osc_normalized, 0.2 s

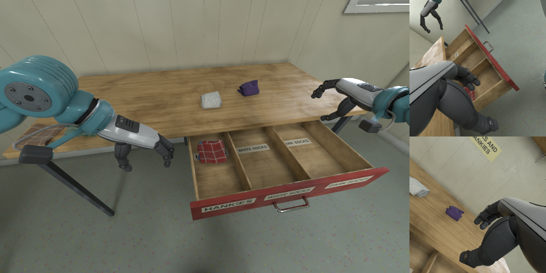R 597 -358 974, 51 8 -85, 84 14 52, 59, tips 15 10 124, 21 84 125, 4 84 125. L 415 137 928, -2 7 -100, -25 97 8, 73, tips 15 -3 124, 21 -91 125, 4 -91 125. Base. Head 0 45. Camera 211 0 1226, 71 0 -71, 0 -100 0

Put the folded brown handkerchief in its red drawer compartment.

[0.001, -0.007, 0.028, -0.004, 0.014, 0.008, -0.25, 0.000, 0.000, 0.000, 0.000, 0.000, 0.000, 0.000, 0.000, 0.000, -0.060, 0.098, 0.017, 0.010, 0.008, -0.155, -0.53, 0.000, 0.000, 0.000, 0.000, 0.000, 0.000, 0.000, 0.000, 0.000, 0.000, 0.000, 0.000, 0.000, 0.000]
